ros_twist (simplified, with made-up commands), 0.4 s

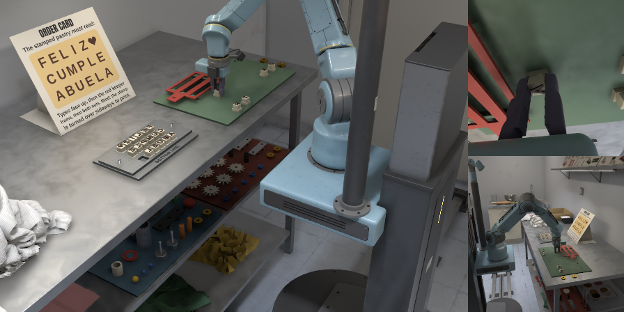R 508 -96 880, -1 -2 -100, -100 -1 1, 17. Base. Camera -457 1304 1739, 46 -70 -55, -84 -54 -1

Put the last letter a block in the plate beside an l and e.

twist: {linear: {x: 0.000, y: 0.000, z: 0.015}, angular: {x: 0.00, y: 0.00, z: 0.00}}
gripper: {position: 0.010}
cmd_vel: {linear: {x: 0.000, y: 0.000}, angular: {z: 0.000}}
